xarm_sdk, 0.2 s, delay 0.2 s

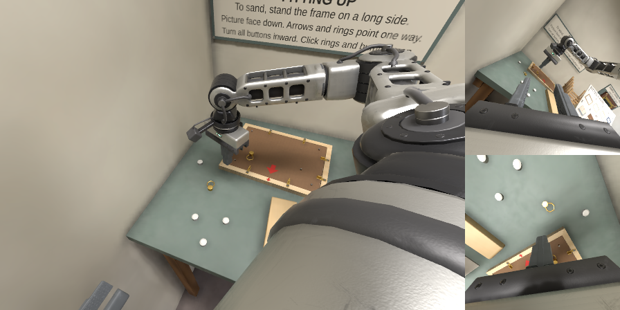R 379 -346 104, -1 -1 -100, 100 -2 -1, 0. L 283 18 151, 35 -93 0, -78 -30 55, 49. Base. Head -47 46. Camera 95 -59 539, 47 -51 -72, -73 -68 0
right.set_servo_cartesian([379.0, -346.0, 103.7, -179.5, 0.6, 89.1])
right.set_gripper_position(0)
left.set_servo_cartesian([283.4, 18.5, 151.1, 90.0, -56.7, 20.8])
left.set_gripper_position(376)
base.move(0.0, 0.0, 0.0)
head.move(-47.3, 45.9)

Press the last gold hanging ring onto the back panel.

right.set_servo_cartesian([392.1, -308.5, 94.6, -179.9, 0.4, 107.4])
right.set_gripper_position(274)
left.set_servo_cartesian([283.1, 18.3, 151.2, 90.0, -56.7, 20.8])
base.move(0.0, -0.1, 0.0)
